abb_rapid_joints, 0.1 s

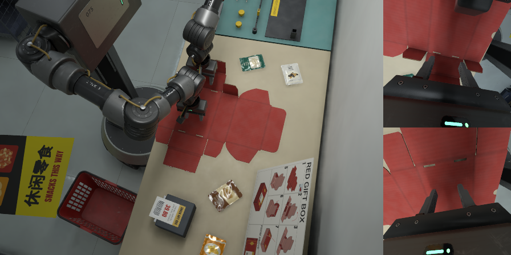R joints 83 9 -110 94 -70 -9 71, 473 -74 54, 0 -1 -100, -97 -25 0, 50. L joints 93 7 -111 106 -69 -2 108, 448 62 122, 0 0 -100, -98 -18 0, 59. Torso joints 814. Base. Camera 838 -539 1288, -26 31 -91, 88 47 -9
T_ROB_R: MoveAbsJ [83.1,8.6,-109.8,94.1,-70.0,-8.5,71.1], vmax, fine, tool0;
T_ROB_R: g_MoveTo 49.7;
T_ROB_L: MoveAbsJ [93.5,7.5,-111.0,105.6,-69.2,-1.9,107.7], vmax, fine, tool0;
T_ROB_L: g_MoveTo 59.0;
Set_torso [814.1];
Set_base [0.0,0.0,0.0];

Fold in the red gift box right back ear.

T_ROB_R: MoveAbsJ [88.7,13.5,-113.2,95.4,-66.9,-3.6,48.3], vmax, fine, tool0;
T_ROB_L: MoveAbsJ [89.2,1.4,-112.9,96.3,-67.4,-3.0,105.1], vmax, fine, tool0;
T_ROB_L: g_MoveTo 84.6;
Set_torso [812.2];
Set_base [-0.1,0.0,0.0];
